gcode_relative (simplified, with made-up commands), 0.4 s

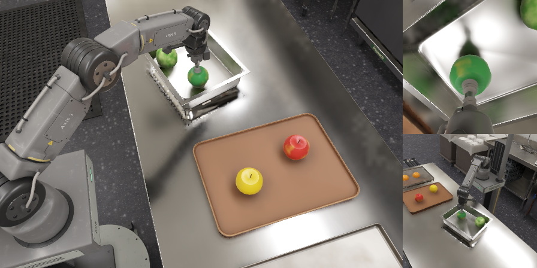R 584 369 968, 0 0 -100, 0 100 0, 40. Camera 423 -390 1758, 11 54 -84, 96 -27 -4

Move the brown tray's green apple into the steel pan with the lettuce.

G91 G1 X-2.6 Y-1.9 Z42.0
